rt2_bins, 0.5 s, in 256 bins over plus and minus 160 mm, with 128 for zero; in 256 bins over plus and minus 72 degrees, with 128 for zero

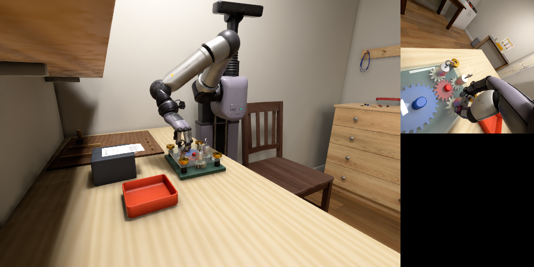R 399 -349 851, -1 0 -100, 93 38 -1, 17, tips 13 23 104, 20 52 105, 5 54 106, -8 34 50. Base. Camera 945 -478 1043, -92 32 -25, 33 95 0

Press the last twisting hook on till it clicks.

0 127 128 125 128 128 128 189 128 118 130 129 135 130 128 136 130 128 128 127 128 128 128
